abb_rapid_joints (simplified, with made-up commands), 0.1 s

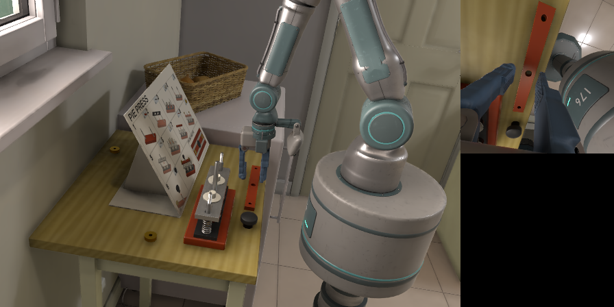R joints 11 24 145 -2 16 -98, 315 -57 43, -9 1 -100, -100 1 9, 40. Torso joints 170. Base. Camera 348 1070 710, 5 -88 -47, -99 -11 11
MoveAbsJ [10.8,24.0,145.2,-2.4,15.7,-97.7], v10, fine, tool0;
g_MoveTo 40.3;
Set_torso [170.5];
Set_base [0.0,0.0,0.0];

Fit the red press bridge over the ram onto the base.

MoveAbsJ [10.2,26.5,145.1,-4.8,13.3,-95.2], v100, fine, tool0;
Set_base [0.1,0.0,0.0];
